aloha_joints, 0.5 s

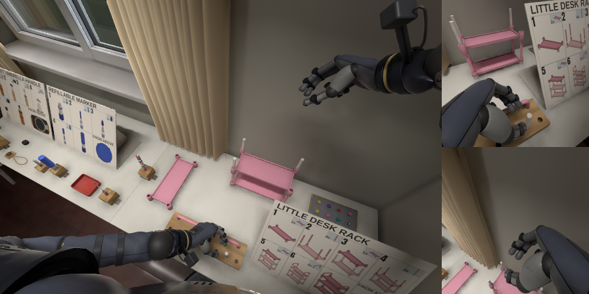R joints 52 41 -26 124 63 -88 69, 501 -113 567, 0 59 -81, 100 0 0, 24, tips 15 27 124, 24 66 125, 6 66 125, -10 40 66, -21 39 59. L joints 4 47 -72 111 -2 -22 74, 245 40 116, -22 -50 -83, -92 40 0, 24, tips 15 -27 124, 24 -66 125, 6 -66 125, -10 -40 66, -21 -39 59. Torso joints 854. Base. Camera 123 13 847, 59 10 -80, 18 -98 0
[0.078, 0.814, -1.257, 1.937, -0.031, -0.376, 1.288, 0.25, 0.015, -0.027, 0.124, 0.024, -0.066, 0.125, 0.006, -0.066, 0.125, -0.010, -0.040, 0.066, -0.021, -0.039, 0.059, 0.905, 0.711, -0.461, 2.173, 1.096, -1.532, 1.213, 0.25, 0.015, 0.027, 0.124, 0.024, 0.066, 0.125, 0.006, 0.066, 0.125, -0.010, 0.040, 0.066, -0.021, 0.039, 0.059, 0.854, 0.000, 0.000, 0.000]

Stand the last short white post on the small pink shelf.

[0.025, 0.704, -1.234, 1.808, -0.093, -0.339, 1.276, 0.25, 0.016, -0.028, 0.124, 0.024, -0.067, 0.125, 0.006, -0.066, 0.125, -0.010, -0.040, 0.066, -0.021, -0.039, 0.059, 0.908, 0.709, -0.461, 2.171, 1.097, -1.534, 1.214, 0.25, 0.015, 0.027, 0.124, 0.024, 0.066, 0.125, 0.006, 0.066, 0.125, -0.010, 0.040, 0.066, -0.021, 0.039, 0.059, 0.854, 0.000, 0.000, 0.000]
